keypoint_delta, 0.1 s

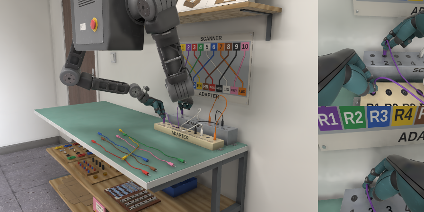R 136 328 1525, -18 82 55, 95 0 31, 0, tips 16 42 123, 27 51 125, 6 44 70, -10 40 61. L 25 366 1501, 46 82 -34, -60 1 -80, 0, tips 16 -37 125, 16 -52 126, 6 -43 69, -10 -40 61. Base. Camera 444, 0 20 98, 100 0 0

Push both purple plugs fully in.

R501505498501502499501502499t501510497i491492497m500500497r500500497 L498507497499501500499502500t501479492i504519492m500500498r500499497 B500500500
